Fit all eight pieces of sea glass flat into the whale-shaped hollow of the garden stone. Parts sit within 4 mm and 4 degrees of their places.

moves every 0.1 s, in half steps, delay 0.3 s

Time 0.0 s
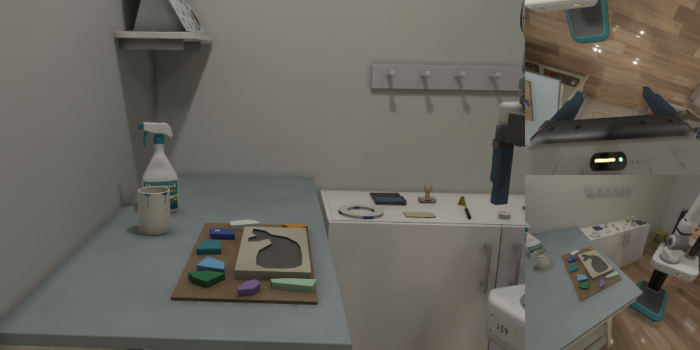C513 R581552413500600500533500406110e637484487

hold
B503500495
B510500484
B520499465
R493502500 B530499446
R494502502 B537499430
B542498416
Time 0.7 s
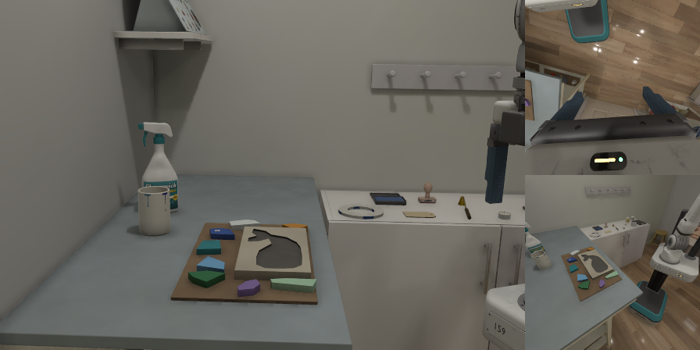C513 R574552414500600500531500405110e633484486

R498500501 B544497405
R497500503 B543496401
R499500501 B540495401
B535492412
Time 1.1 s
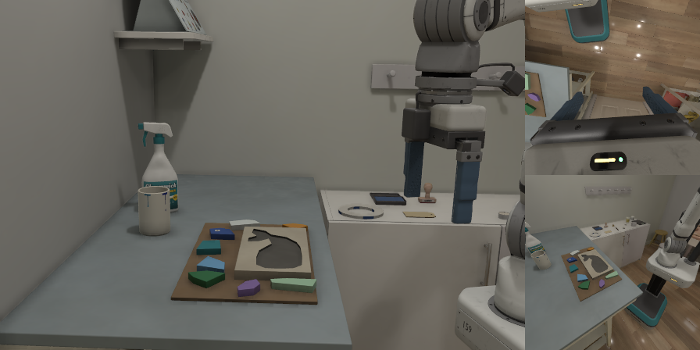C513 R544552424500600500516500401110e613484486

B528491434
B517490459
R509498494 B508487489
R508498495
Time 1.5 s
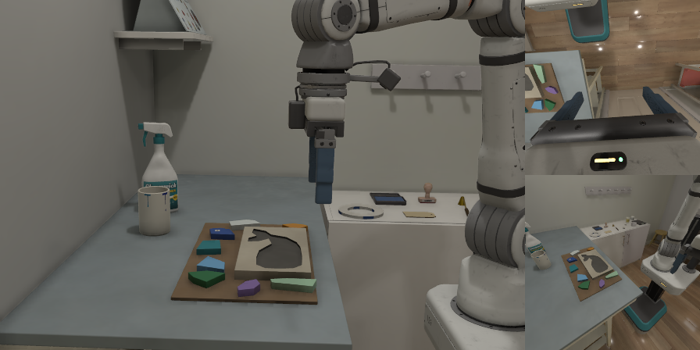C513 R512553446501600500493500400110e595484490

hold
hold
hold
hold
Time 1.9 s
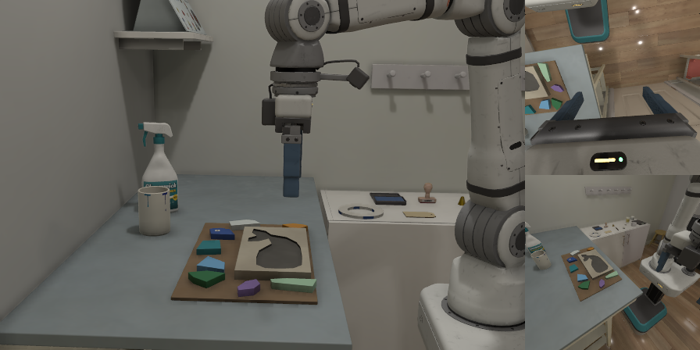C513 R510552448500600500490500401110e593484490

hold
hold
hold
R496504507500500500465 B500500500
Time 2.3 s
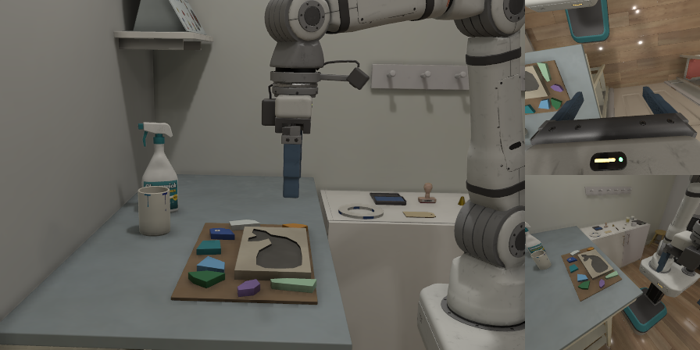C513 R510552448500600500490500401110e593484490

R492512516501498503500
R483528539501496506500
R472544560499494509500
R461558582500492512500
R458564594501490513500
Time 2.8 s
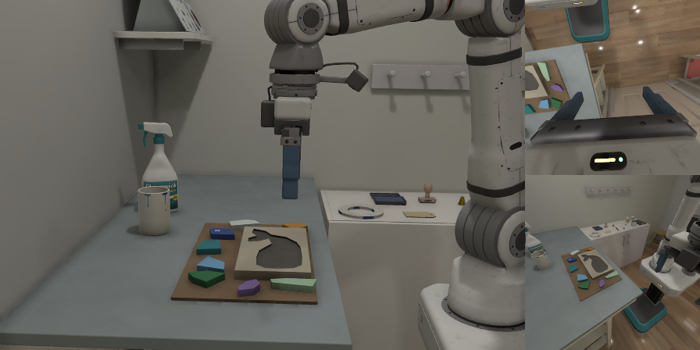C513 R509554450499600500491500400105e593484491

R456568597501490513500
R453570598500490514500
R453570598500490514500
R455570599500490514500
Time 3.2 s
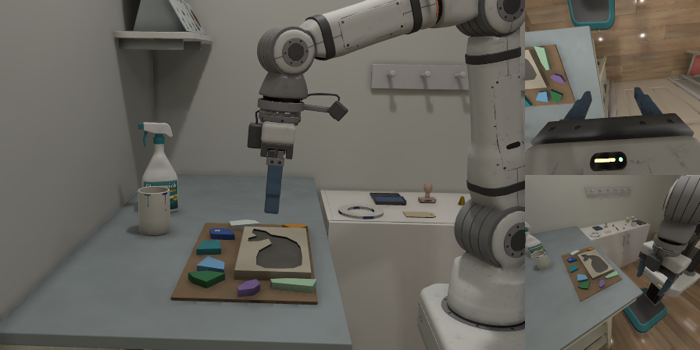C513 R501567468491600500497500400075e592484494

R455570599500490514500
R453570598500488514500
R454568596500488514500
R454568596500490514500
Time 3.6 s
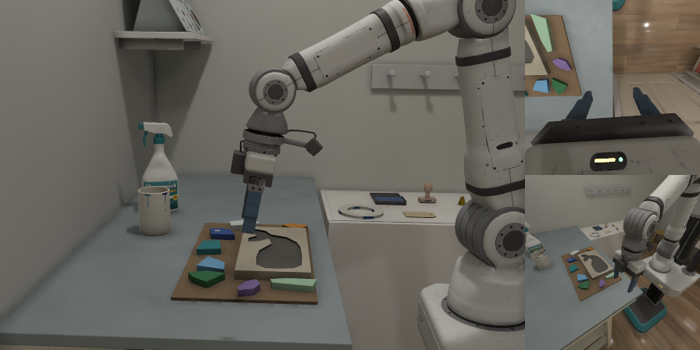C513 R491582489481598498505499400075e585486497

R453570598499490516500
R453570598498490515500
R453568598499490513500
R454568596499490513500
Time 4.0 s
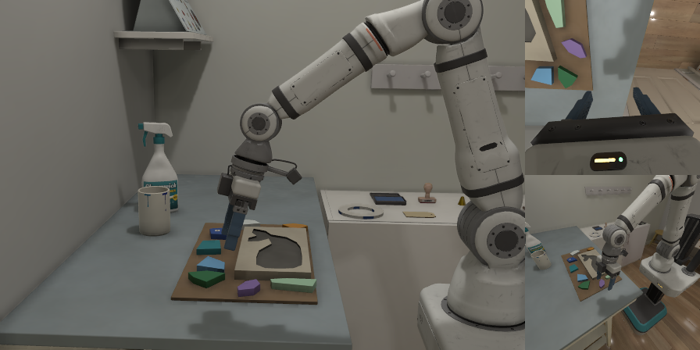C513 R482597510472596496513500401075e573489503

R460562586499492513500
R466552573498492511500
R478532547500494507500
R487516525500498504500
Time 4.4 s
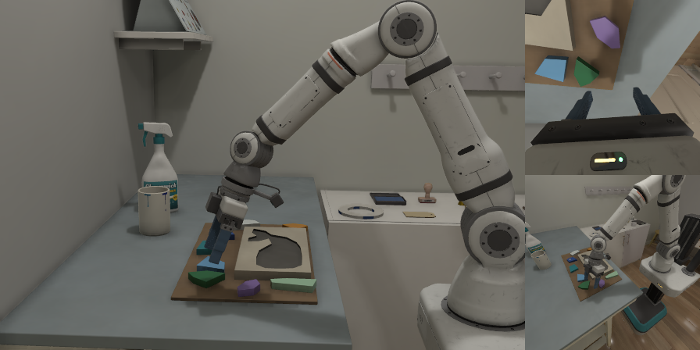C513 R472612531463593492521499402075e559497515

hold
R499500502
hold
hold
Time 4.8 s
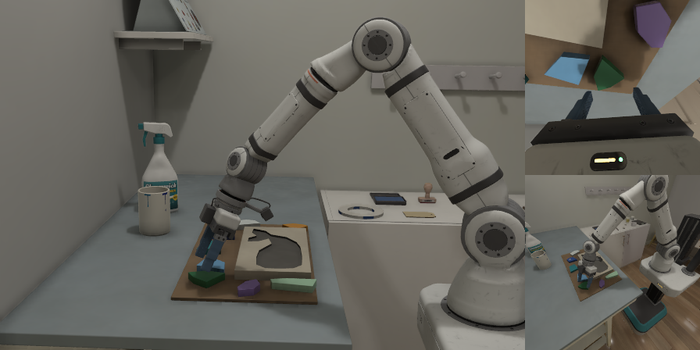C513 R468618540459591490524500403075e555501520

R500514500502500501494
R501530503
R501536503
R499532502
R501522498
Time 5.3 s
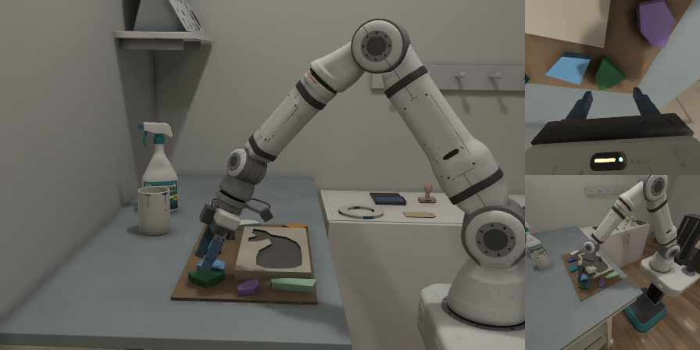C513 R468620540459591490524500403075e553502520

R501512498
hold
hold
R500498500500500500488
